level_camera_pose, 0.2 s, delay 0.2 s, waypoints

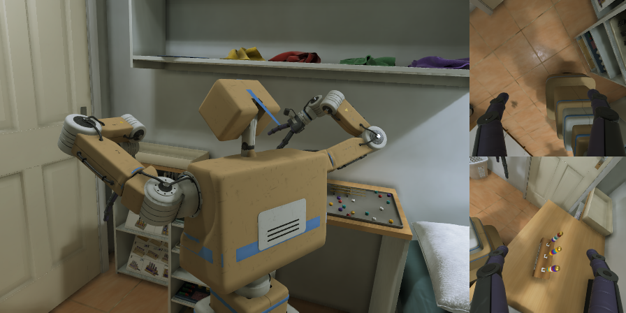R 180 270 1335, -71 69 16, -10 -32 94, 126, tips 0 -74 146, 0 74 147. L -348 489 1037, 0 100 0, 76 0 65, 126, tips 0 75 146, 0 -74 147. Base. Camera 521, 1 25 97, 100 -5 0
R545568584429569516490468594126t500500500i500500500 L413622509500600500576500565126t500500500i500500500 B500500500

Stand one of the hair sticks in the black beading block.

R546567583432571519492467594126 B500500501
